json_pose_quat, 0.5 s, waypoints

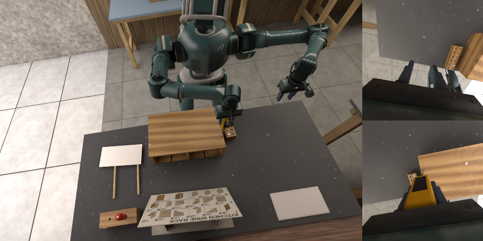R 456 26 306, 2 -1 -100, 3 -100 1, 42. L 378 334 318, 0 0 -100, 0 -100 0, 44. Base. Camera 862 -168 1105, -49 -2 -87, 11 99 -8
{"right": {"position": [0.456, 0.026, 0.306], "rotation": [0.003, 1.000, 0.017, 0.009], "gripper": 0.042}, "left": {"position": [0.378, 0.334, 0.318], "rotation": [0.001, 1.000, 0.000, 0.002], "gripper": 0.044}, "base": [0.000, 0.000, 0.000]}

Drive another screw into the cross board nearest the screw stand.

{"right": {"position": [0.458, 0.026, 0.288], "rotation": [0.003, 1.000, 0.001, 0.005], "gripper": 0.032}, "left": {"position": [0.380, 0.334, 0.317], "rotation": [0.001, 1.000, 0.000, 0.001]}}
